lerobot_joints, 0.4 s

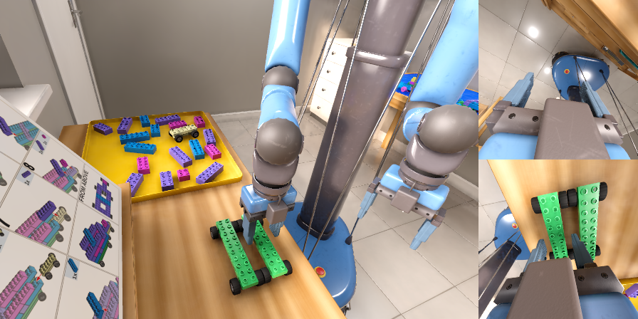R joints -36 22 76 0 -98 -30, 477 77 52, 0 0 -100, 92 -40 0, 52. L joints 12 -20 132 0 -111 -12, 296 262 94, 0 0 -100, 0 -100 0, 94. Torso joints 664. Base. Camera 773 261 472, -61 -55 -57, -70 71 7
{"right_j1.pos": -36.4, "right_j2.pos": 22.5, "right_j3.pos": 75.8, "right_j4.pos": 0.0, "right_j5.pos": -98.2, "right_j6.pos": -30.3, "right_grip.pos": 55, "left_j1.pos": 11.8, "left_j2.pos": -20.0, "left_j3.pos": 131.6, "left_j4.pos": -0.1, "left_j5.pos": -111.5, "left_j6.pos": -11.8, "left_grip.pos": 100, "t1.pos": 664.1, "forward.pos": 0.0, "left.pos": 0.0, "turn_left.pos": 0.0}

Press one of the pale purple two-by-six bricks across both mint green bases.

{"right_j1.pos": -28.2, "right_j2.pos": 14.1, "right_j3.pos": 90.3, "right_j4.pos": 0.1, "right_j5.pos": -104.3, "right_j6.pos": -35.6, "right_grip.pos": 55, "left_j1.pos": 11.9, "left_j2.pos": -20.0, "left_j3.pos": 131.6, "left_j4.pos": -0.1, "left_j5.pos": -111.4, "left_j6.pos": -11.9, "left_grip.pos": 100, "t1.pos": 664.1, "forward.pos": 0.1, "left.pos": 0.1, "turn_left.pos": 0.0}
